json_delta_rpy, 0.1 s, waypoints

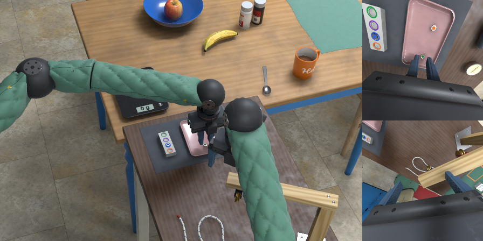R 563 -498 284, 0 0 -100, 0 -100 0, 110. L 806 -323 38, 0 0 -100, 70 -71 0, 19. Camera -300 -740 1518, 59 27 -76, 45 -89 3

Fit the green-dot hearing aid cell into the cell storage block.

{"right": {"position": {"x": 0.2, "y": 0.1, "z": 0.0}}, "left": {"position": {"x": 0.0, "y": -0.9, "z": -12.7}, "rotation": {"roll": 0.1, "pitch": 0.1, "yaw": 0.9}}}
